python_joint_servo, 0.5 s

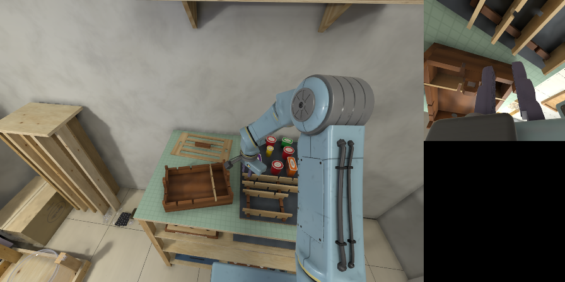R joints -5 35 12 112 -23 39 59, 515 119 130, 0 0 -100, -68 -74 0, 20. Torso joints 547. Camera 22 196 740, 73 10 -68, 13 -99 0
arm.servo_j([-0.094, 0.609, 0.217, 1.962, -0.397, 0.685, 1.024])
arm.gripper.move(0.020)
torso.move(0.547)

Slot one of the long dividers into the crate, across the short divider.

arm.servo_j([-0.057, 0.605, 0.118, 1.977, -0.291, 0.653, 1.203])
